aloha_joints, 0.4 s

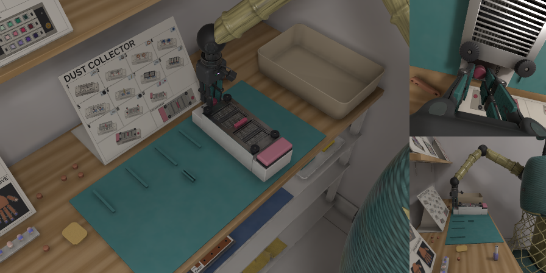R joints 121 22 29 93 -53 -47 45, 806 -183 78, 0 0 -100, 9 100 0, 24. Torso joints 642. Base. Camera 82 604 1124, 45 -47 -76, -73 -69 0
[2.120, 0.381, 0.511, 1.629, -0.918, -0.825, 0.790, 0.22, 0.642, 0.000, 0.000, 0.000]

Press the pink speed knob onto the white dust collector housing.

[2.123, 0.382, 0.512, 1.627, -0.914, -0.830, 0.786, 0.54, 0.643, 0.000, 0.000, 0.000]
